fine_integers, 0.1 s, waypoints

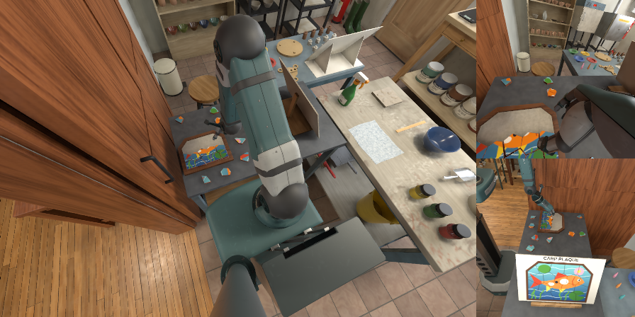R 517 40 183, 12 46 -88, 78 -60 -20, 39, tips 15 10 124, 15 84 126, 6 43 74. Base. Camera -3 149 965, 40 -17 -90, -40 -92 0
51724,3984,18305,-24766,-11516,-4372,3913,1474,961,12429,1502,8422,12556,632,4327,7415,0,0,0

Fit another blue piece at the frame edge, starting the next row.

49616,1627,18305,-24795,-11508,-4365,4399,1474,511,12429,1502,8872,12556,633,4329,7428,3,0,1
